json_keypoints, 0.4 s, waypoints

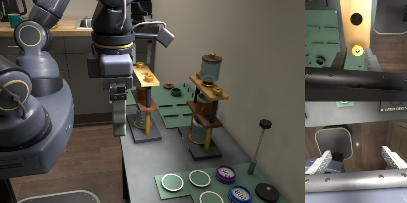R 303 -321 272, 0 0 -100, 0 -100 0, 110. L 423 65 246, 1 0 -100, -100 8 -1, 40. Base. Camera 276 -711 503, 22 86 -47, 97 -22 4
{"right": {"points": [303.2, -321.0, 391.9, 302.9, -256.1, 271.9, 302.9, -386.1, 271.9]}, "left": {"points": [422.5, 65.3, 366.4, 393.5, 67.3, 246.2, 452.8, 62.7, 246.5]}, "base": [0.0, 0.0, 0.000]}

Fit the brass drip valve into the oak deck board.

{"right": {"points": [303.1, -320.9, 391.8, 303.0, -256.0, 271.8, 303.0, -386.0, 271.9]}, "left": {"points": [476.8, 75.8, 382.0, 457.1, 66.5, 260.7, 511.9, 75.0, 263.9]}, "base": [0.1, -0.1, 0.000]}
